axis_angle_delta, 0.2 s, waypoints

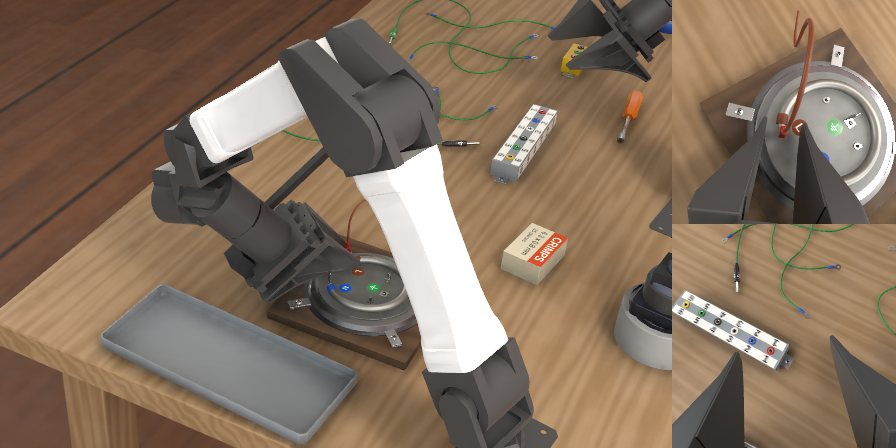R 318 -374 118, 53 46 -71, 72 -69 9, 75. L 337 139 41, -36 -56 -75, -84 54 0, 29. Camera -190 973 796, 44 -68 -59, -81 -58 6

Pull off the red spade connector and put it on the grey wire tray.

left position: 0.0 0.0 0.0; gripper: 1.6
